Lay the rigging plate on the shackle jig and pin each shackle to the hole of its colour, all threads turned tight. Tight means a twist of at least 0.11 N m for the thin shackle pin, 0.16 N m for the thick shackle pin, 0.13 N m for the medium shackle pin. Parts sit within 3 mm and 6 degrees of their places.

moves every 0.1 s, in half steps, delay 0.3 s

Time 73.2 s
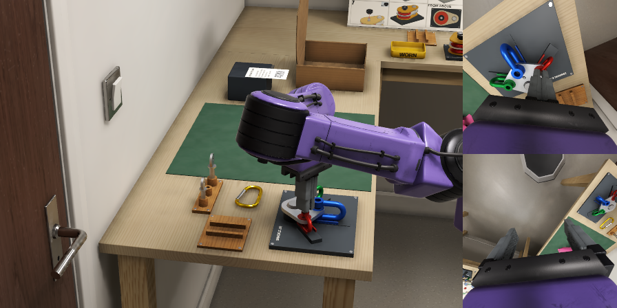C527 R629626613500600500411500453094e711584616 L537696581500600500415500448004e515618503

L500502500500636500500
L500502500500636500500
L500502500500636500500e496518495
L500500500500636500500
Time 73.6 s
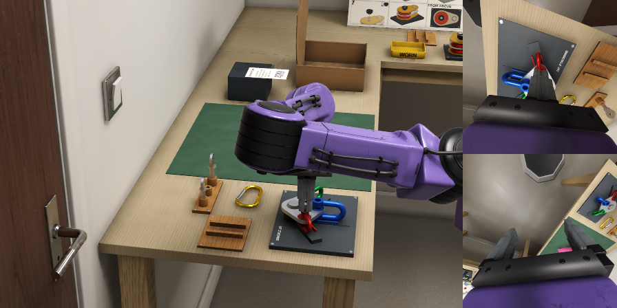C527 R629626613500600500411500453094e711584616 L537696581500600500402500518004e514620503

L500500500500636500500
L500500500502636499500
L500500500502636499500
L500500500502636499500
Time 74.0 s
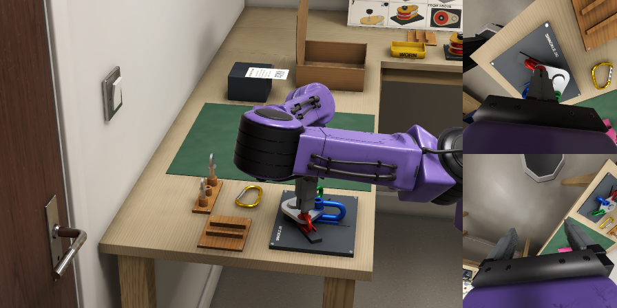C527 R629626613500600500412500453094e711584616 L537696581500600500448501585004e513623502

L500500500501636502500
L500500500501636502500e498514495
L500500500500636500500
L498500501500636500500
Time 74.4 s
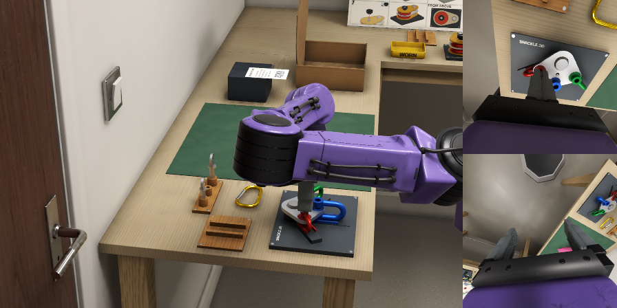C527 R629626613500600500412500453094e711584616 L537696581501600500528500596004e513625502

L498500501500636500500
L500500500500636500500
L500500500500636500500
L500500500500628500500
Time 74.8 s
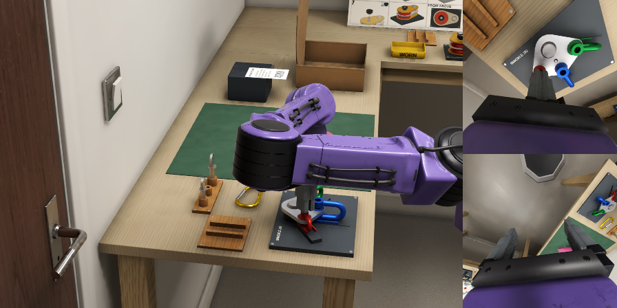C527 R629626613500600500412500453094e711584616 L537696581500600500590500544004e513627502

L500500500500590500500
L500500500500544500522
L500500500500512500500
hold
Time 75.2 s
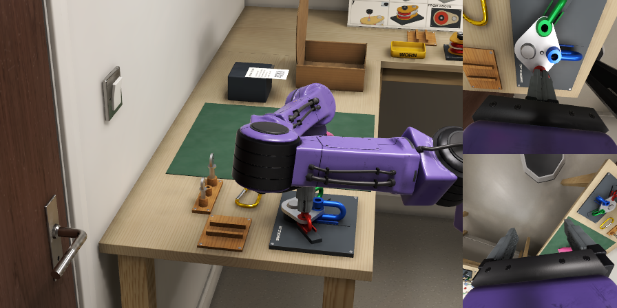C527 R629626613500600500412500453094e711584616 L537696581500600500593500463004e513628501

hold
hold
hold
L500500500500456500500e498508496
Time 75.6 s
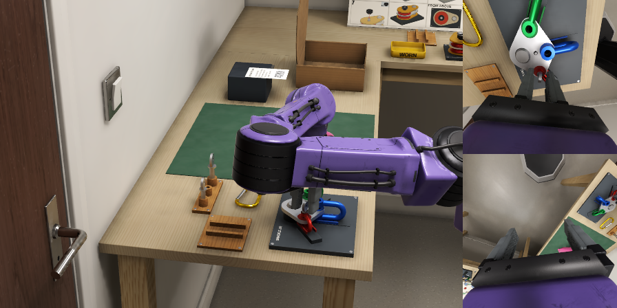C527 R629626613500600500411500453094e711584616 L537696581500600500584500446026e513628501

L500500500500410500500
L500500500500376500500
L500500500500370500500
L500500500500370500500
L500500500500370500500
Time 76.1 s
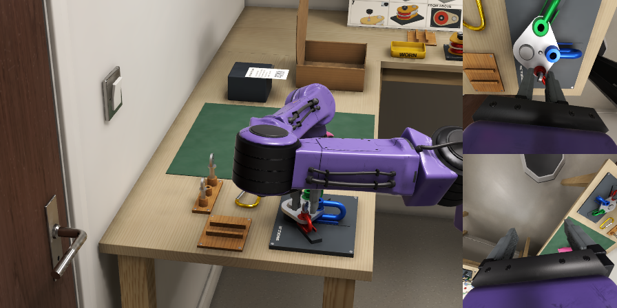C527 R629626613500600500411500453094e711584616 L537696580500600500597500475026e513629501

L500500500500370500500
L501500502500372500500
L502500499500372500500
L502500499500370500500e502496504
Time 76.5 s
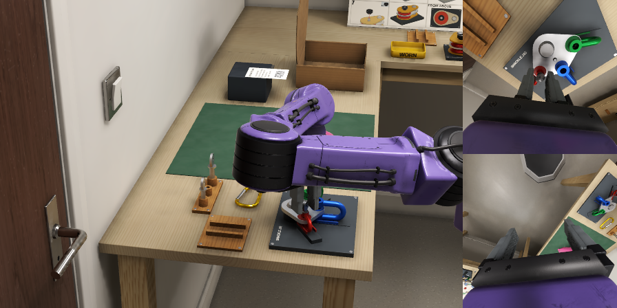C527 R629626613500600500412500453094e711584616 L537696581500600500580500560026e513626501

L500498500500370500500
L500500500500370500500
L500500500500370500500
L500500500498378501500
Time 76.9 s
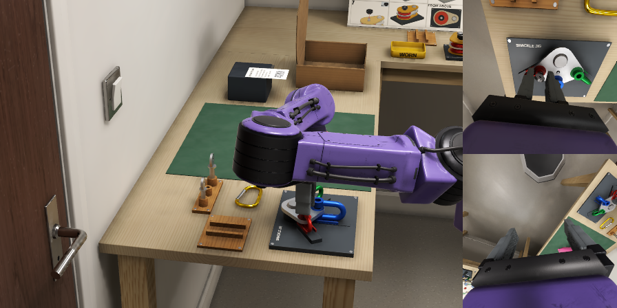C527 R629626613500600500411500453094e711584616 L537696581500600500513500599026e513625501

L500498500498414501500
L500498500500458500474
L500500500500488500500
hold
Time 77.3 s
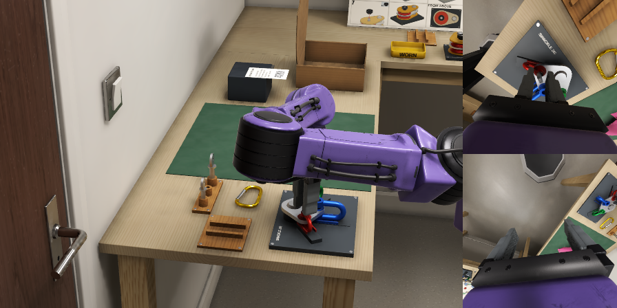C527 R629626613500600500411500453094e711584616 L537696581500600500448500585026e513623502

hold
hold
hold
L500502500500538500500e498510495
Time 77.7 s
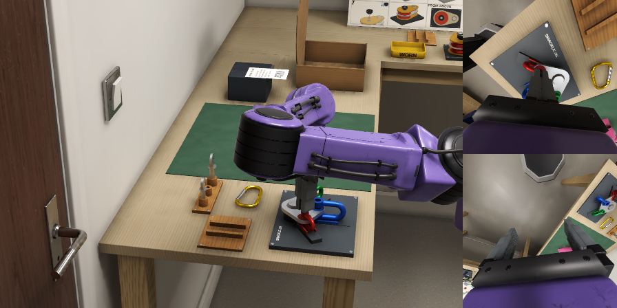C527 R629626613500600500412500453094e711584616 L537696581500600500439500579004e514622502

L500502500500576500500
L500502500500606500500
L500502500500610500500
L500502500500612500500
L500502500500608500500
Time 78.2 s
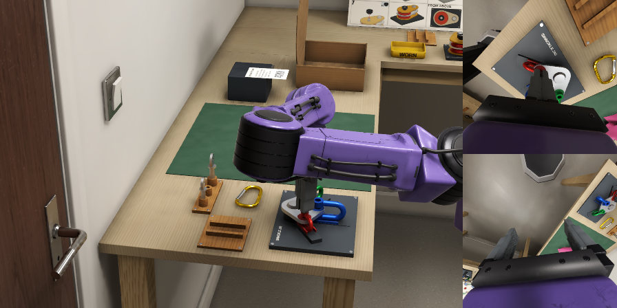C527 R629626613500600500411500453094e711584616 L537696581500600500455500589004e513623502

L500502500500588500500
L500502500500566500500e498512501
L500502500500548500500
L500502500500544500500
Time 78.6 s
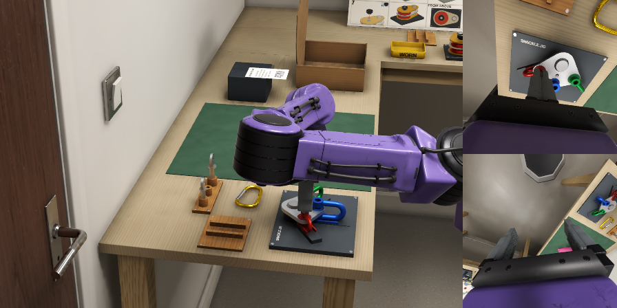C527 R629626613500600500411500453094e711584616 L537696581500600500520500598004e513624502

L500502500500542500500
L500502500500542500500
L500502500500534500500
L498502501500524500500
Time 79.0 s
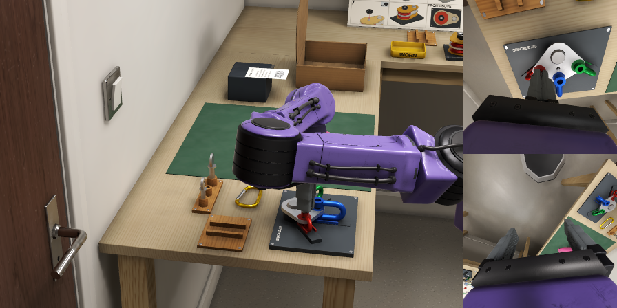C527 R629626613500600500411500453094e711584616 L537696581500600500553500585004e513626502

L500500500500490500500
hold
hold
hold
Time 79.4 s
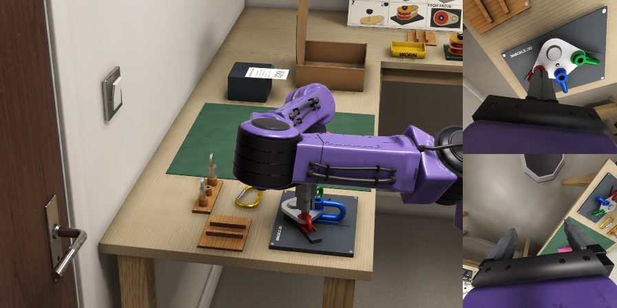C527 R629626613500600500411500453094e711584616 L537696581501600500570500572004e513626502

hold
L500500500500492500500
L498500501500486500500
hold
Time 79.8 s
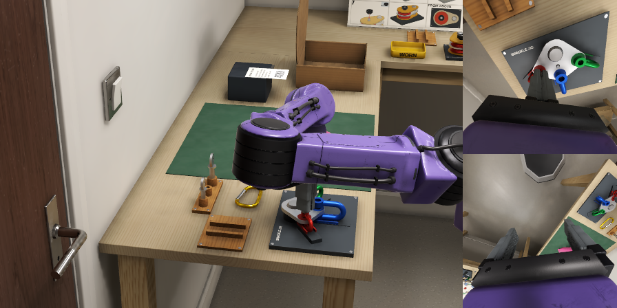C527 R629626613500600500411500453094e711584616 L537696581500600500564500577004e513626502

L501500502500494500522
L501500502
hold
hold
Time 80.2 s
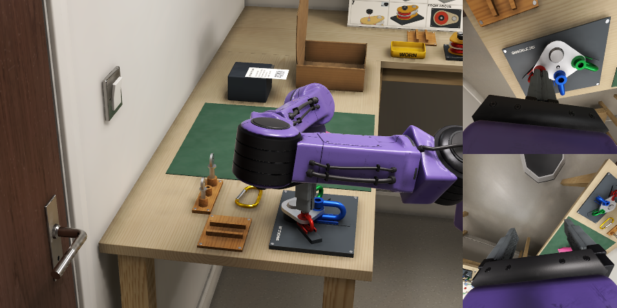C527 R629626613500600500412500453094e711584616 L537696581501600500559500581004e513626502

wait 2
L500474500
L496448502500496500500
L484432509500482500500
L468436516500462500500
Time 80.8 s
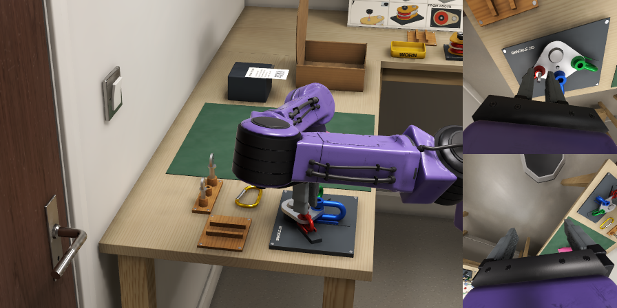C527 R629626613500600500412500453094e711584616 L537696581501600500559500581026e513626502

L444456527500438500500
L426474535500418500504
L412488543500402500500e500482526
L404490546500392500500e501480537
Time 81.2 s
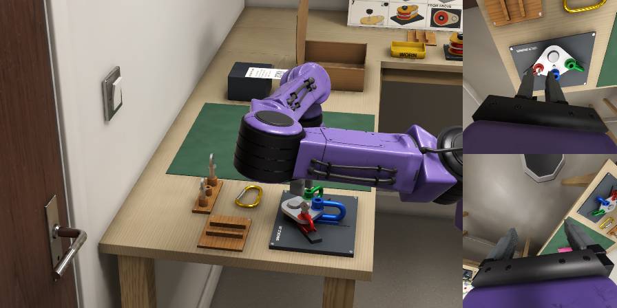C527 R629626613500600500411500453094e711584616 L533685583500600500547500588026e514623501

L401490548499388503500e502478545
L399490548499386503500
L399490548501386502500
L399490548501386502500
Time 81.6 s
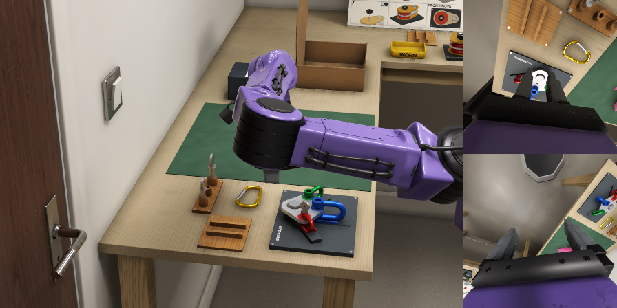C527 R628626613500600500411500453094e711584616 L516682591501600500480500598030e514618507

L401490548501390502500
L406492545501396502500e513486569
L422502536501412502500
L440516528501432502500
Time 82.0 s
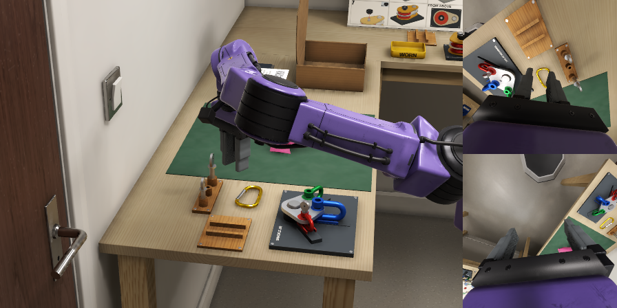C527 R629626613500600500411500453094e711584616 L498681599501600500422501562030e516613518

L463534516501458502500
L482544508501480502500
L495536502
hold
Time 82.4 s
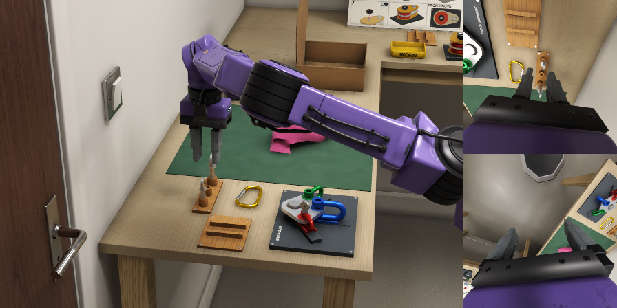C527 R629626613500600500412500453094e711584616 L487681604500600500403501523030e517613527

hold
L500500500500500500500
L500500500
hold
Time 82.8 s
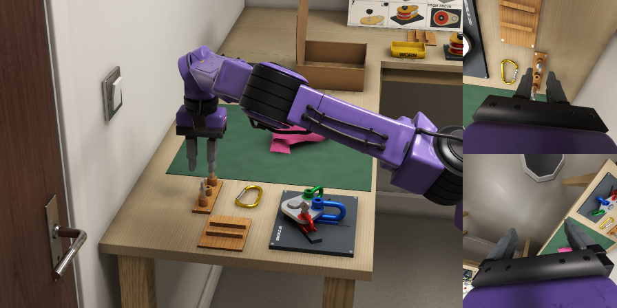C527 R629626613500600500412500453094e711584616 L485687605500600500402500518030e517614529

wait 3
L502520499
L502540499
L502556499
L500550500
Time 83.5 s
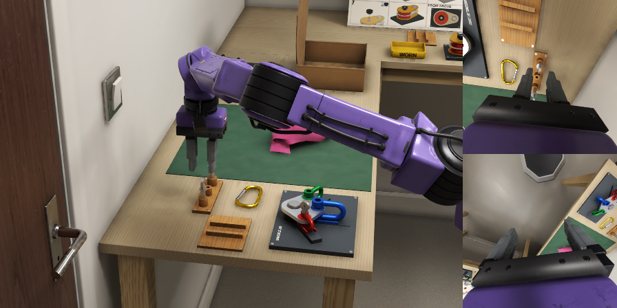C527 R629626613500600500411500453094e711584616 L485687605500600500402500518030e517615529

L500534500
hold
hold
hold
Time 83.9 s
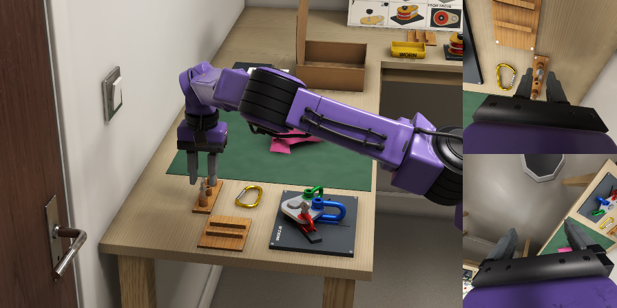C527 R628626613500600500412500453094e711584616 L485696605500600500402500518030e517617531

L500500500500500500470
hold
hold
hold
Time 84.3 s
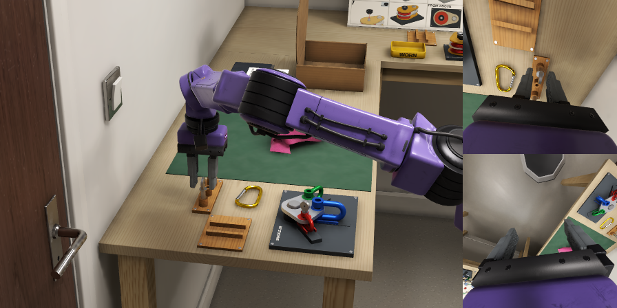C527 R629626613500600500411500453094e711584616 L485697605500600500402500518021e517618531

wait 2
L500474500
L504448498500498500500e501486487
L517428499500492500500
L537430495499484498500
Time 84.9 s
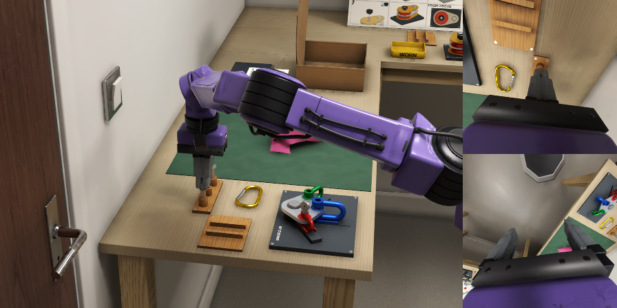C527 R629626613500600500412500453094e711584616 L485697605500600500402500518004e517617531

L567446493501470497500
L593462488500456496500
L619472487499444494500
L635472485501438493500e513458464
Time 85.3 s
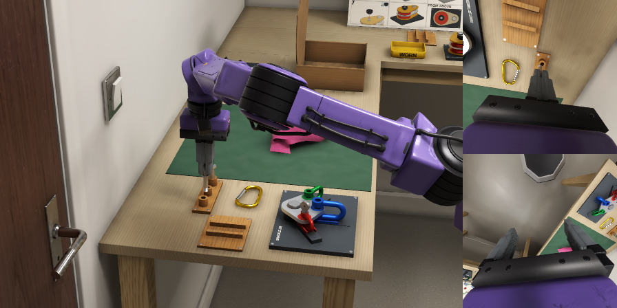C527 R628626613500600500412500453094e711584616 L488687605500600500401500514004e517614528

L644472485501434493500e516456467
L645472482501432493500e518456472
L635476485501436493500
L621480487501444493500
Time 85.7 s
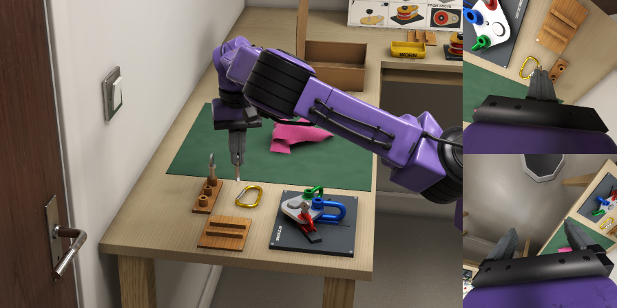C527 R628626613500600500411500453094e711584616 L510680603502600502402502479004e519604520

L594498490502456495500
L568516492502468495500
L540534496501480497500
L519540498501490497500
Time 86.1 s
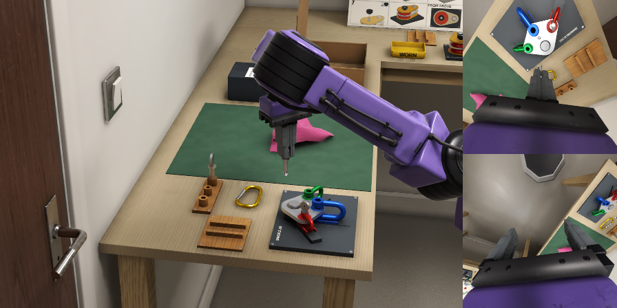C527 R629626613500600500411500453094e711584616 L530676600504600504415506448004e523598518

L506530499
hold
hold
hold
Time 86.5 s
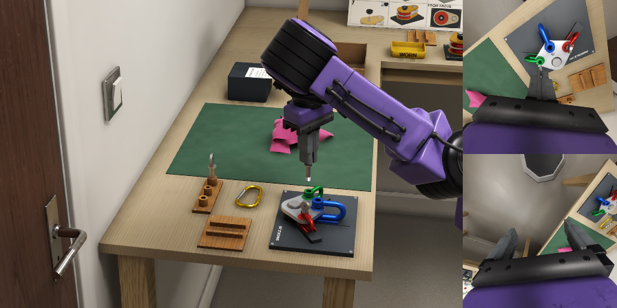C527 R629626613500600500412500453094e711584616 L540681600505600506424508435004e525595520

hold
hold
L498500501
hold
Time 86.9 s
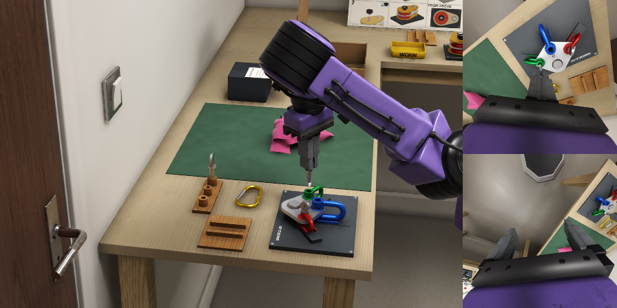C527 R629626613500600500412500453094e711584616 L540682599505600506424508435004e525596520

hold
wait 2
L500504500
L500510500e495508502
L502514499
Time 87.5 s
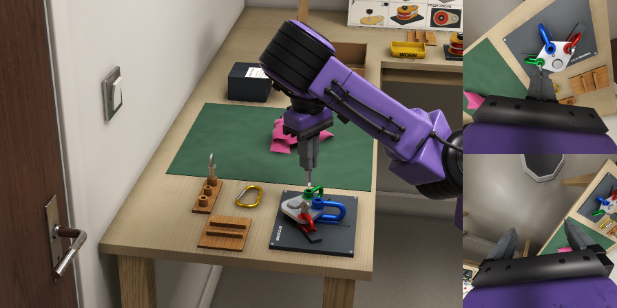C527 R629626613500600500411500453094e711584616 L540682600505600506424508435004e524596520

L502514499
L503512501
L501512502
L501514502
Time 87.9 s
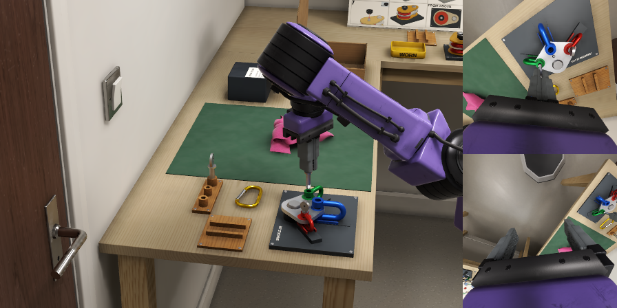C527 R628626613500600500411500453094e711584616 L540684600505600506424508435004e524597520

L501514502
L500514500
L500510500
L503508501499500503500
